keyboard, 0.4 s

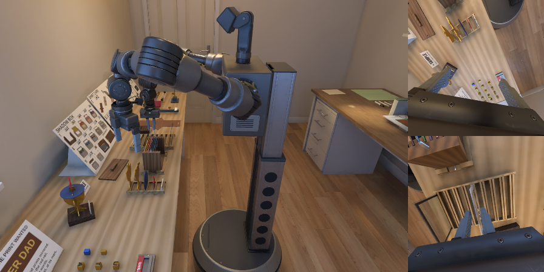R -313 671 1369, 0 100 0, -100 0 -4, 22. L -274 453 796, 0 100 0, 76 0 -66, 110. Base. Camera 793, 0 47 88, 100 -1 0

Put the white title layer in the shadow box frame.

R> x22
